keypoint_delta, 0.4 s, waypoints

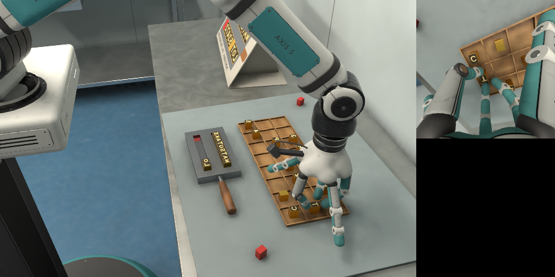R 200 613 567, -4 100 -2, 90 5 44, 24, tips 0 -20 146, 112 -36 130, 12 16 147, -12 16 147, -113 -37 129. Base. Camera 656, -2 61 79, 100 4 0

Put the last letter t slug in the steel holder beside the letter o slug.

R500506500513501505487500493t500506500i501500499m497495500r505494499l500500500 B500500500
